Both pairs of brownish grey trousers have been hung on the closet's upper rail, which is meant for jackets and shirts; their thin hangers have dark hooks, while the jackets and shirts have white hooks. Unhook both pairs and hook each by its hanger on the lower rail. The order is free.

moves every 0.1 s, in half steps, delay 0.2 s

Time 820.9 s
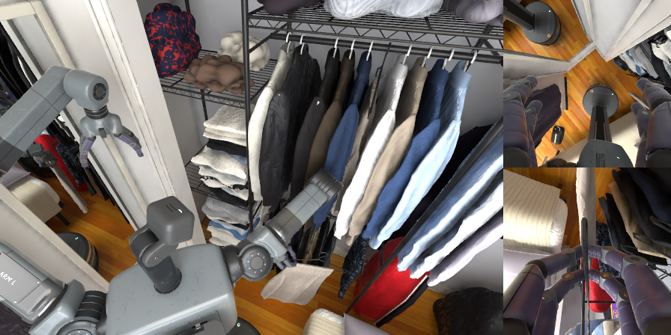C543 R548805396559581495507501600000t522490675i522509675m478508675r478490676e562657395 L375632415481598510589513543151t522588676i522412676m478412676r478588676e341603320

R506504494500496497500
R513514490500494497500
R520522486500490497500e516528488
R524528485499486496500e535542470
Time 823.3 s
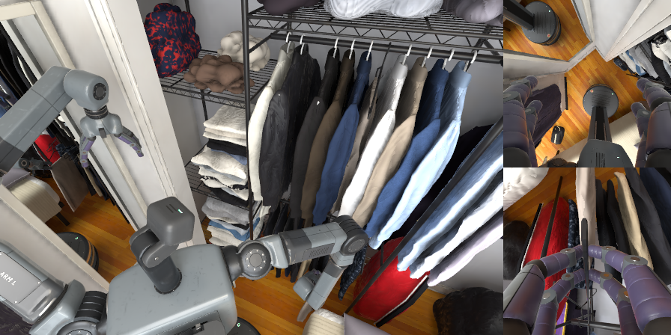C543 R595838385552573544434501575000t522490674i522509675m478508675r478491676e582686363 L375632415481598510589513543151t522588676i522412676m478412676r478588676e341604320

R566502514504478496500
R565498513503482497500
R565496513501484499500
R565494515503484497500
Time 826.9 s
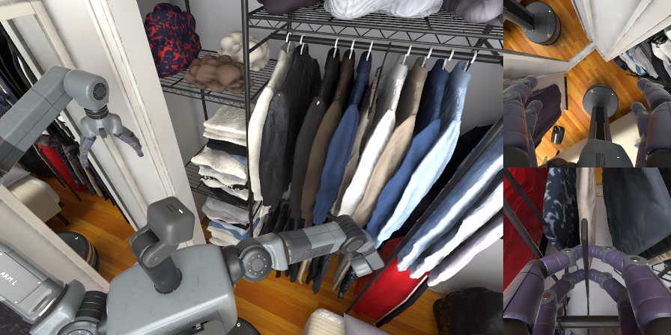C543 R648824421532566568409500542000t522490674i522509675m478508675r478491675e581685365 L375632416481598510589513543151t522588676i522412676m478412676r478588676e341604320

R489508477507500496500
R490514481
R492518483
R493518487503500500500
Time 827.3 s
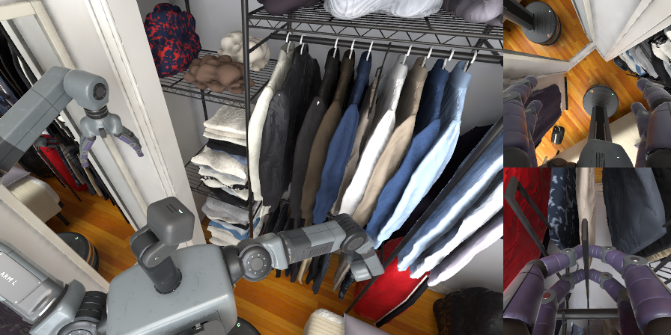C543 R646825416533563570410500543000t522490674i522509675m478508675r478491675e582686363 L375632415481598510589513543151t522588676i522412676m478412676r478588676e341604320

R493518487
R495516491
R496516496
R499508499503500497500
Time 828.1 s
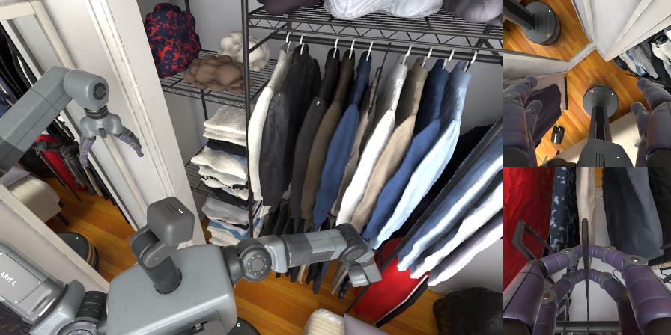C543 R644832414533564569410500543000t522490674i522509675m478508675r478490675e582692359 L375632415481598510589513543151t522588676i522412676m478412676r478588676e341604320

Rt500499500i500501500m500501500r500499500
Rt500498500i500502500m500502500r500498500
Rt500497499i500503499m500503499r500497499
Rt500497499i500504499m500504499r500497499
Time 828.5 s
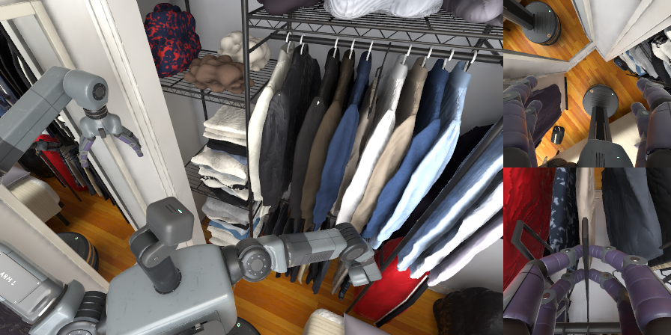C543 R644832414532565569410500543003t522488675i522510675m478510676r478489676e582691359 L375632415481598510589513543151t522588676i522412676m478412676r478588676e341604320

Rt500492500i500509500m500510500r500491500
Ri500508501m500509501r500493501
Rt500496501
R500498500t500499501r500498500
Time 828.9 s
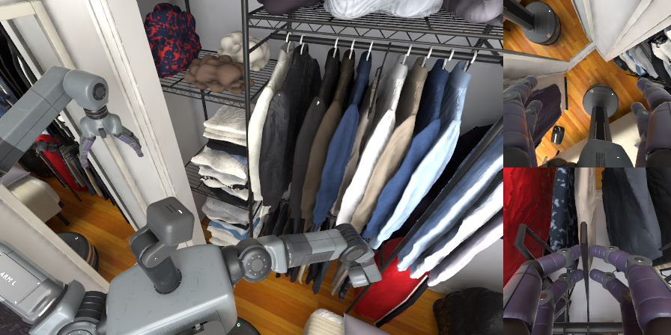C543 R644832413532565569409500543015t522482675i522516675m478516675r478483675e582692359 L375632415481598510589513543151t522588676i522412676m478412676r478588676e341604320

hold
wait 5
R499500499
R495498486
R488496473
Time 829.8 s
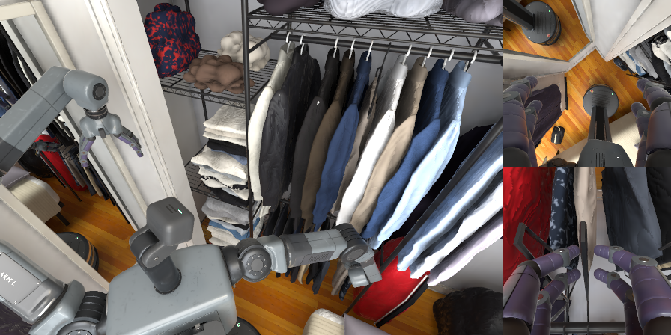C543 R644832413532565569409500542021t522480676i522520676m478520676r478479676e582692359 L375632415481598510589513543151t522588676i522412676m478412676r478588676e341604320

R482494461
R480492456
R478492454
R477492450
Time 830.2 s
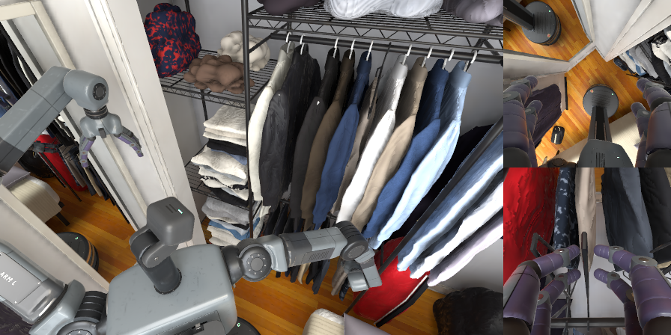C543 R641831406533565569410500543021t522480676i522520676m478520676r478479676e582688360 L375632415481598510589513543151t522588676i522412676m478412676r478588676e341604320

R473488440500498500500
R468484429
R465482426
R468480429
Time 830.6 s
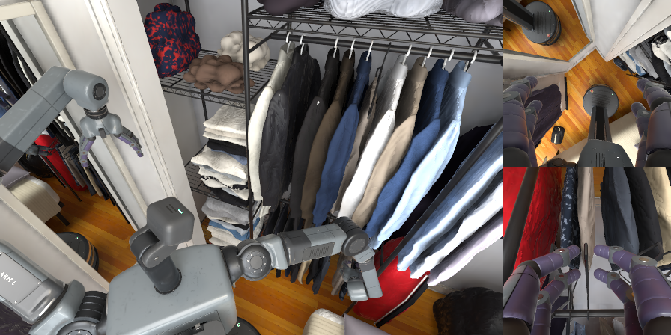C543 R635828393532565569409500542021t522480676i522520676m478520676r478479676e582685363 L375632415481598510589513543151t522588676i522412676m478412676r478588676e341604320

R473482443
R480486461
R490494481
hold
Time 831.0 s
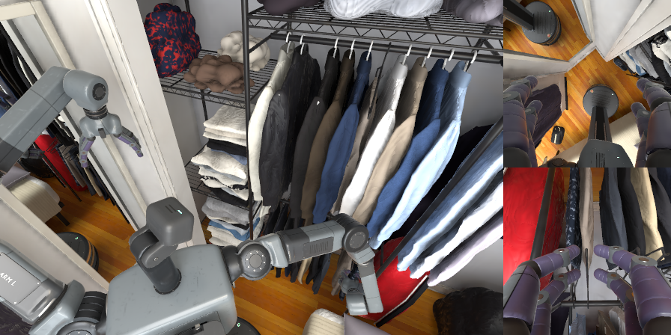C543 R629824380532565569409500542021t522480676i522520676m478520676r478479676e582683364 L374632415481598510589513543151t522588676i522412676m478412676r478588676e341604320

hold
hold
R483504505506500503500
R460510513514500506500
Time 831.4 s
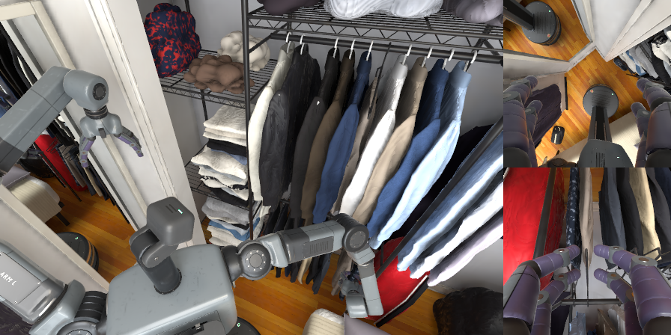C543 R628824380532565569409500542021t522480676i522520676m478520676r478479676e582683364 L375632415481598510589513543151t522588676i522412676m478412676r478588676e341604320

R436514526525500506500
R416510536537500506500
R406490541549502502500
R404468539559506498500
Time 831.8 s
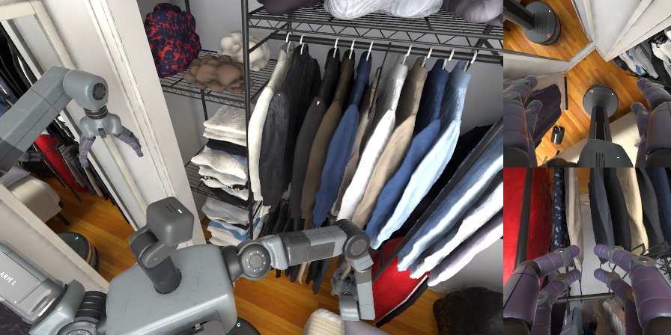C543 R615826385529553580410489541021t522480676i522520676m478520676r478479676e583689357 L375632415481598510589513543151t522588676i522412676m478412676r478588676e341604320

R410442528562512490500
R421422513558518480500
R426412498551522473500
R427412490544524468500e488544467
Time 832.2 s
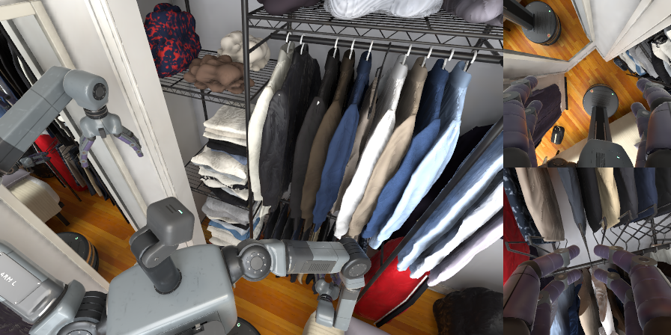C543 R597814392540513591412478542021t522480676i522520676m478520676r478479676e582700346 L375632415481598510589513543151t522588676i522412676m478412676r478588676e341604320

R435426490533522471500
R446446493523518478500e491528473
R452456496516516482500e491524442
R445452497515518480500e486526411
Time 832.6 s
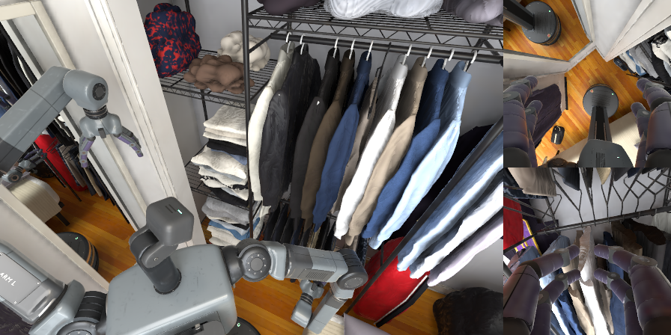C543 R583797390553483583416484551021t522480676i522520676m478520676r478479676e580707340 L374632415481598510589513543151t522588676i522412676m478412676r478588676e341604320

R438442499515520478500e477532398
R428434503515522478500e465538397
R418424510512526478500e453548401
R412418518510530476500e441556413
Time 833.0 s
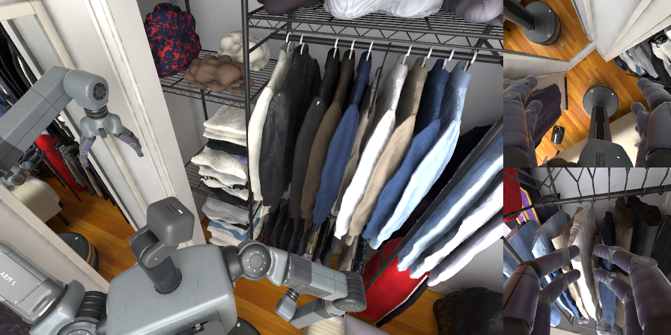C543 R570784390562467571423490563021t522480676i522520676m478520676r478479676e576713320 L375632415481598510589513543151t522588676i522412676m478412676r478588676e341604320

R412414524510532479500e435562432
R415412527509532483500e426566443
R419410528506532486500e412568443
R424406528505532487500e416566467
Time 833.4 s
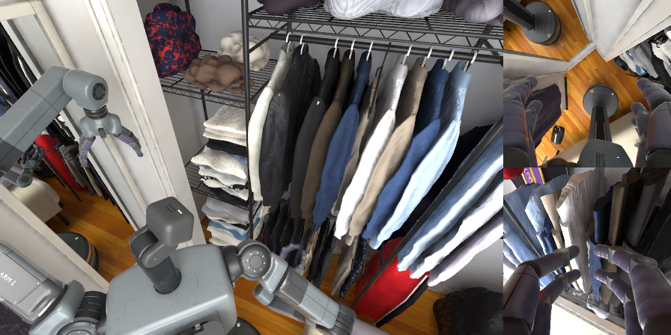C543 R551765394572454551440495580021t522480676i522520676m478520676r478479676e561727303 L375632415481598510589513543151t522588676i522412676m478412676r478588676e341604320

R430400528504534490500
R434396530504536493500
R439392528502536496500e437562533
R444388526500538500500e426564535
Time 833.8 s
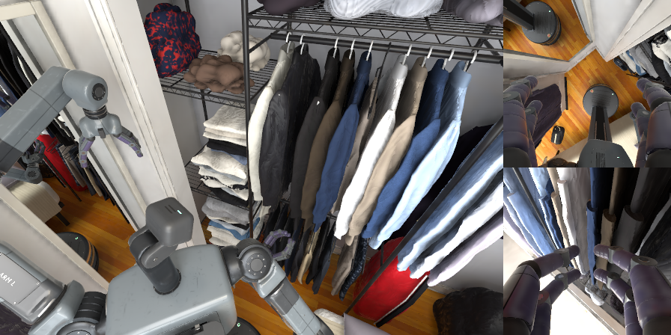C543 R536744399581449529463495593021t522480676i522520676m478520676r478479676e545741302 L374632415481598510589513543151t522588676i522412676m478412676r478588676e341604320

R450384520501540504500e420562549
R456380515500540508500e419558566
R462378512497540514500
R470378509495540518500
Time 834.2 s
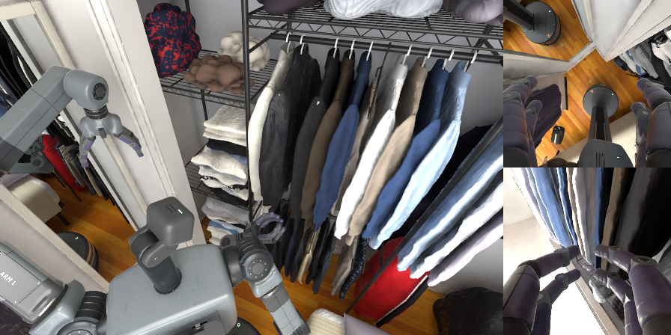C543 R526719402588453503493495600021t522480676i522520676m478520676r478479676e528754313 L375632415481598510589513543151t522588676i522412676m478412676r478588676e341604320

R480384505495536524500
R486390503495532527500
R492398500494528528500
R497404497492524530500
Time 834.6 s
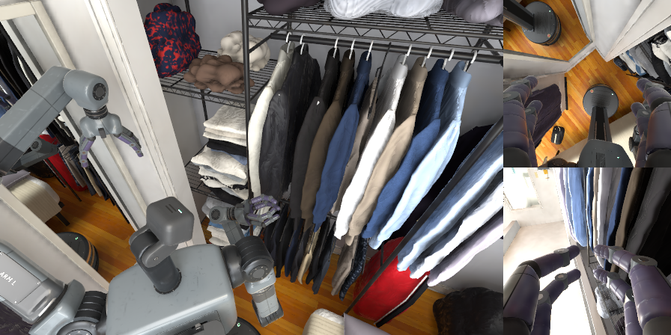C543 R521694403593470479522500598021t522480676i522520676m478520676r478479676e506763334 L375632415481598510589513543151t522588676i522412676m478412676r478588676e341604320

R501408499492520532500e381484598
R506414500492514532500e378470595
R508420500494510531500
R511424500494508531500
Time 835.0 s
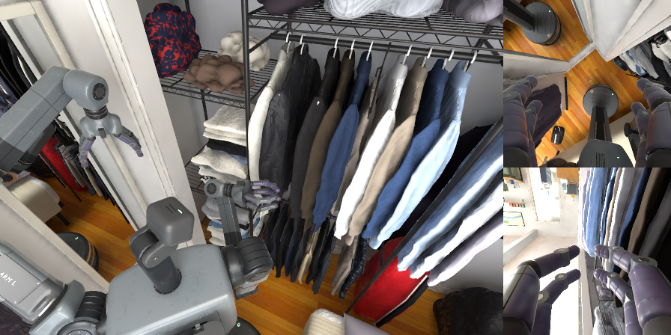C543 R521676402593493465536513592021t522480676i522520676m478520676r478479676e481759357 L375632415481598510589513543151t522588676i522412676m478412676r478588676e341604320

R518426502494504534500
R523428503495498532500
R523428503495496532500
R525428503495494532500
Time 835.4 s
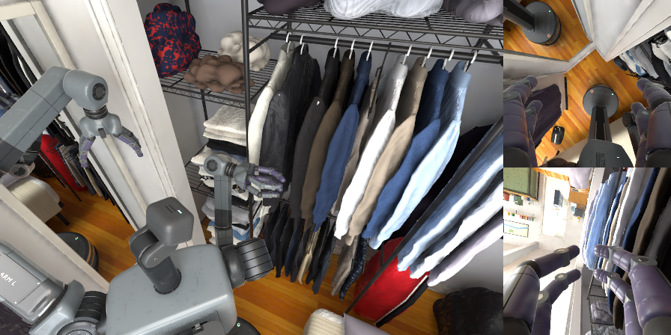C543 R525660402591515461534526590021t522480676i522520676m478520676r478479676e465745379 L375632415481598510589513543151t522588676i522412676m478412676r478588676e341604320

R530430502497490531500
R532432502498488530500
R537432504498486530500
R544432502499482528500
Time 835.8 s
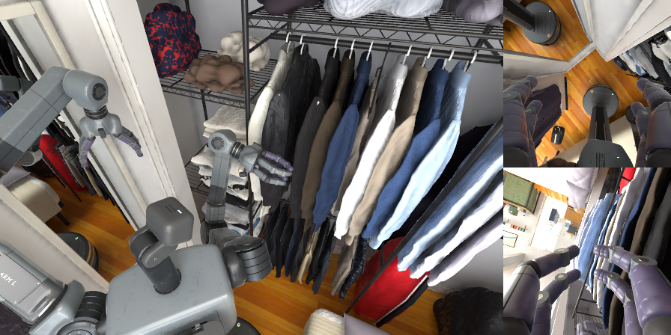C543 R531646403586537466521536591021t522480676i522520676m478520676r478479676e454722397 L374632415481598510589513543151t522588676i522412676m478412676r478588676e341604320

R545432501501478527500
R548432501501476527500
R551432498502474526500
R555434497505472523500
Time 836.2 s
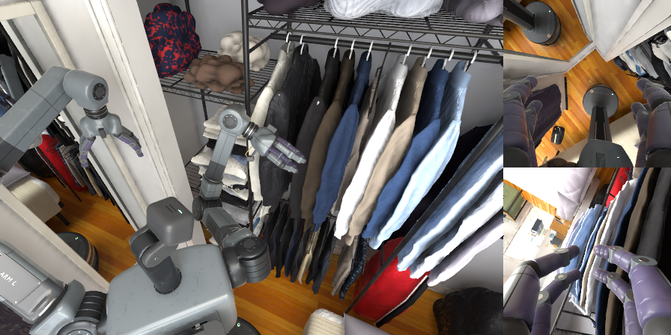C543 R540632404580556478499538592021t522480676i522520676m478520676r478479676e450693409 L374632415481598510589513543151t522588676i522412676m478412676r478588676e341604320

R558434497507470521500
R561434497508468520500
R562434496510464519500
R565434496511462517500
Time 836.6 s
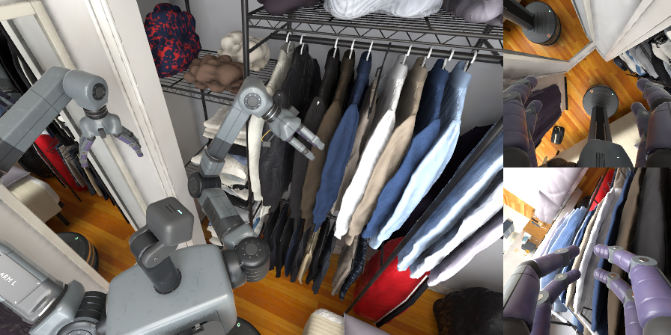C543 R552618404571571497472532591021t522480676i522520676m478520676r478479676e453663412 L374632415481598510589513543151t522588676i522412676m478412676r478588676e341604320

R565434493514460514500
R567434491517458512500
R567434489520456509500
R564432486523454506500
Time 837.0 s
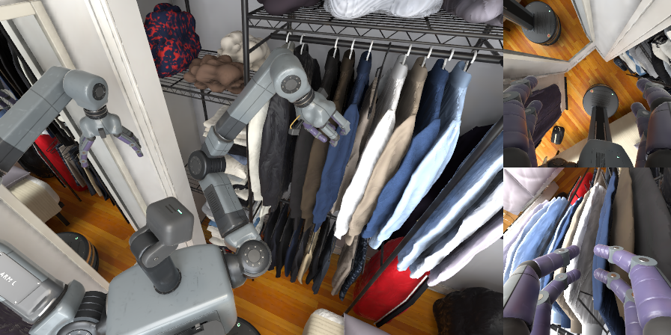C543 R566604404558578523443518580021t522480676i522520676m478520676r478479676e462633406 L374632415481598510589513543151t522588676i522412676m478412676r478588676e341604320

R561430483525454503500
R558426480528454498500
R551430478528458495500
R539446480524468493500e534434420
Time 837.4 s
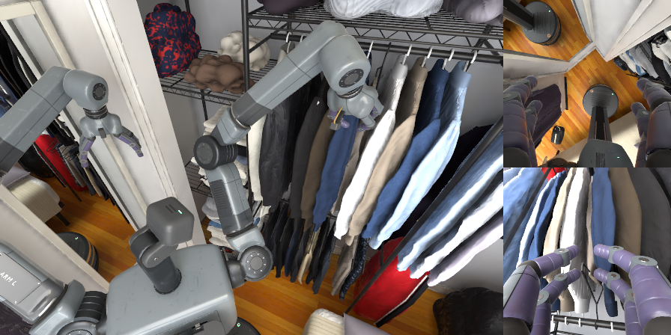C543 R579588402541573554418504557021t522480676i522520676m478520676r478479676e475608390 L375632415481598510589513543151t522588676i522412676m478412676r478588676e341604320

R522464485517478495500e513454432
R506482494510490496500e502480465
Re497496491
hold
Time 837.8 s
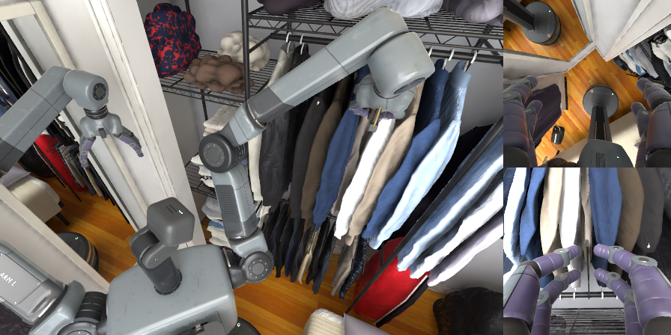C543 R585579398532564569409500542021t522480676i522520676m478520676r478479676e480598376 L375632415481598510589513543151t522588676i522412676m478412676r478588676e341604320

hold
hold
hold
R503500494
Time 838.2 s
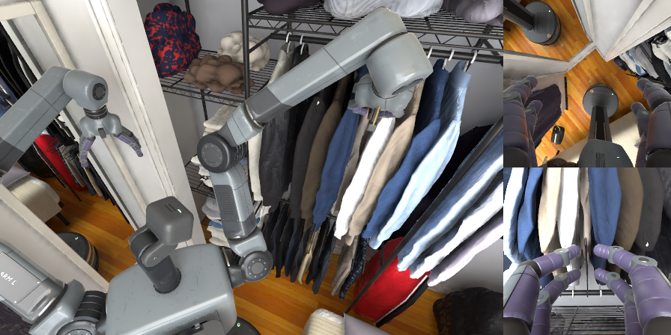C543 R584579399533564570409500542021t522480676i522520676m478520676r478479676e480598377 L374632416481598510589513543151t522588676i522412676m478412676r478588676e341604320

R502500496
hold
hold
hold
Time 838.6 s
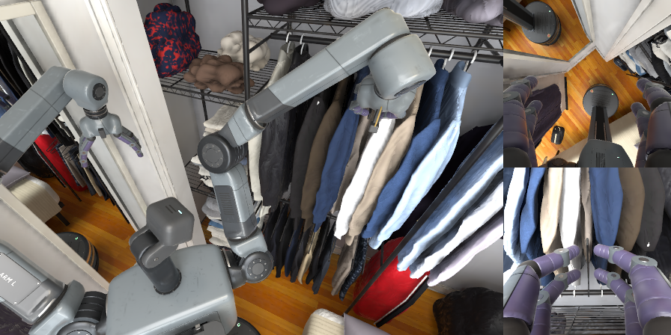C543 R585579398533564570409500542021t522480676i522520676m478520676r478479676e480598377 L375632415481598510589513543151t522588676i522412676m478412676r478588676e341604320

R503502503
R508506514499500501500
R514512529
R523520550499500501500
